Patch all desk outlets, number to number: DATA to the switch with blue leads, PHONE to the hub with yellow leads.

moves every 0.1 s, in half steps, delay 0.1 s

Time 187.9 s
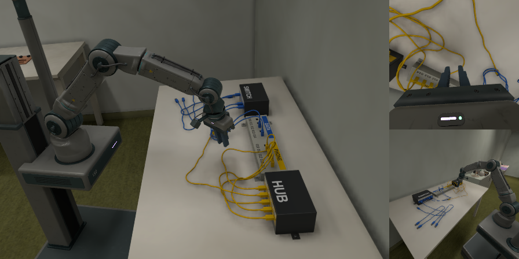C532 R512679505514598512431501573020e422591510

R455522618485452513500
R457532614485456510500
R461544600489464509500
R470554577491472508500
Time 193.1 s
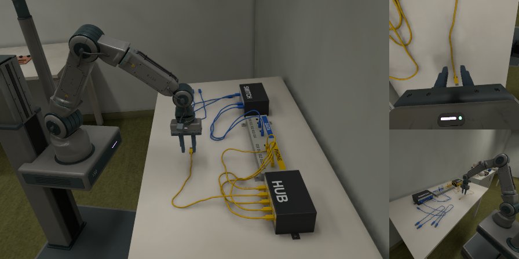C532 R481690510500600495401500512030e409579515

R500502510484562506500
R500502510485562507500
R502500512486562509500
R500502510488562510500
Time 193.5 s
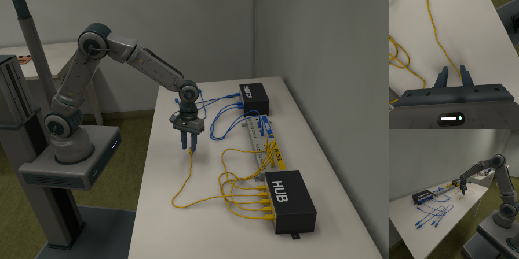C532 R481690512491599486417500555030e414581523

R500502510489562512500
R500502510490562513500
R500502510492562515500
R500502510493562514500
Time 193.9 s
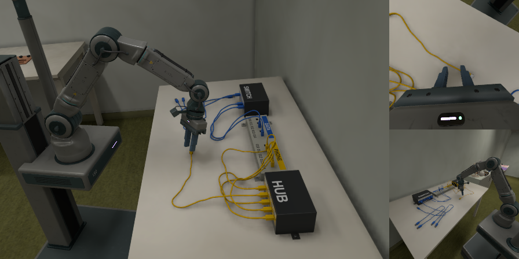C532 R481691515475596486451500587030e421587527

R499502508496562514500e534532506
R499502508497562515500
R500502510500562516500
R499502508503560516500
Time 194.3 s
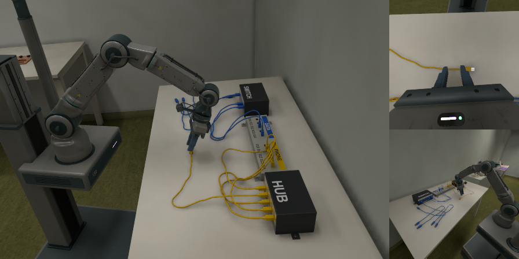C532 R481691517460591497495501600030e428593528

R499502508504560515500
R500502510506562516500
R500502510507562515500
R500504510509562514500
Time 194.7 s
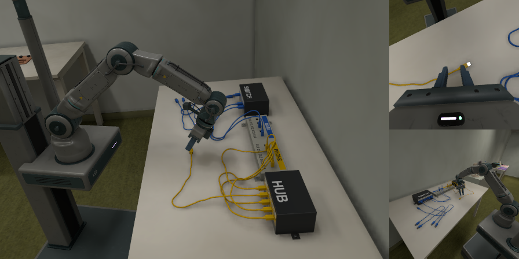C532 R481691519453586520540501592030e433599524

R498502510510562512500
R498502510512562511500
R499502511513560510500
R500502513515560508500
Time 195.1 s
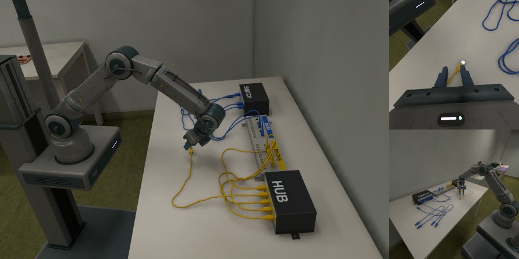C532 R481692521460579547577501564030e432600518

R500502513515562506500
R500502513515560503500
R500502516514552501500
R500504518511540501500
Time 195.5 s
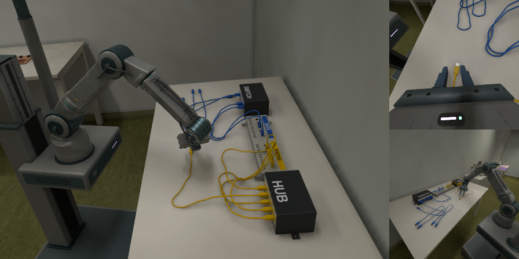C532 R481692524483571569597501523030e428596513

R500502513506522501500
R501500504
hold
hold
